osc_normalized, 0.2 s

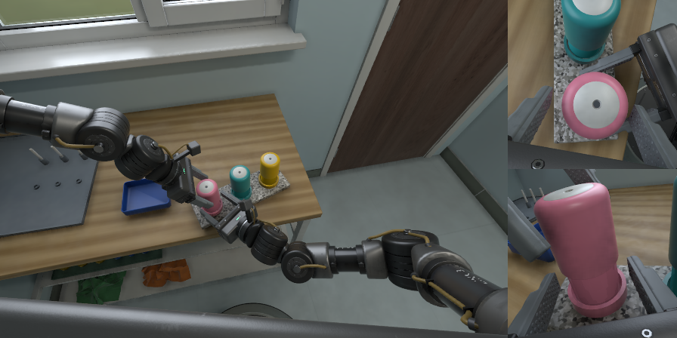R 449 141 53, 60 77 -22, 79 -61 0, 71. L 458 160 113, 16 -49 -86, -95 -32 0, 80. Base. Camera 123 5 691, 58 4 -81, 6 -100 0

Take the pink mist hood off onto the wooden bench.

[0.046, 0.067, -0.019, 0.000, 0.000, 0.000, -0.29, 0.013, -0.039, -0.064, 0.000, 0.000, 0.000, -0.46, 0.000, 0.000, 0.000]
